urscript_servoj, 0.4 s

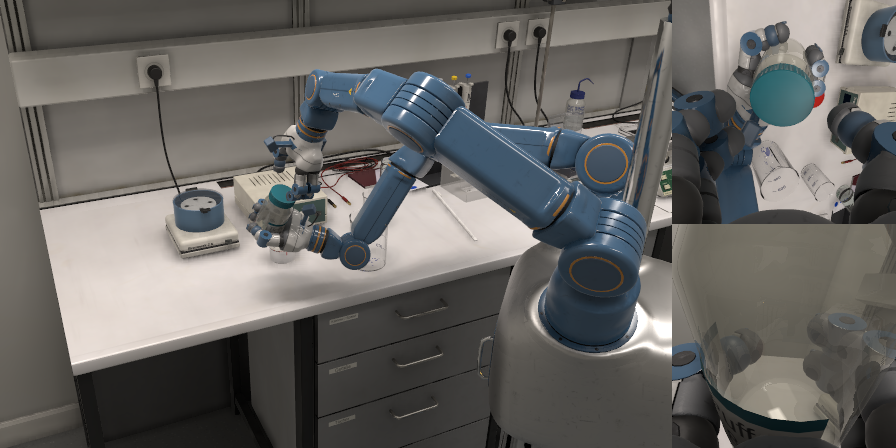R joints 8 83 8 75 -35 -79 62, 707 -30 183, 88 34 34, 27 -93 24, 28, tips 0 -26 115, 15 24 116, -15 25 116. L joints -4 53 34 74 -63 56 -161, 630 -25 298, 42 -9 -90, 73 -56 39, 59, tips 0 41 116, 15 -41 117, -15 -41 117. Torso joints 330. Camera 85 1191 882, 30 -83 -46, -94 -35 1
servoj([0.1313, 1.4463, 0.1349, 1.3048, -0.6030, -1.3724, 1.0880]) # right
rq_move(193) # right
set_thumb([0.000, -0.026, 0.115]) # right
set_index([0.015, 0.024, 0.116]) # right
set_middle([-0.015, 0.025, 0.116]) # right
servoj([-0.0689, 0.9245, 0.5961, 1.2839, -1.0947, 0.9860, -2.8155]) # left
rq_move(124) # left
set_thumb([0.000, 0.041, 0.116]) # left
set_index([0.015, -0.041, 0.117]) # left
set_middle([-0.015, -0.041, 0.117]) # left
set_torso([0.330])

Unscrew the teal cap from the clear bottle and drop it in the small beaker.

rq_move(226) # right
set_thumb([0.000, -0.010, 0.107]) # right
set_index([0.015, 0.013, 0.112]) # right
set_middle([-0.015, 0.012, 0.111]) # right
servoj([-0.0840, 1.0257, 0.5759, 1.1734, -1.0944, 0.9939, -2.8623]) # left
rq_move(120) # left
set_thumb([0.000, 0.042, 0.116]) # left
set_index([0.015, -0.040, 0.117]) # left
set_middle([-0.015, -0.040, 0.117]) # left
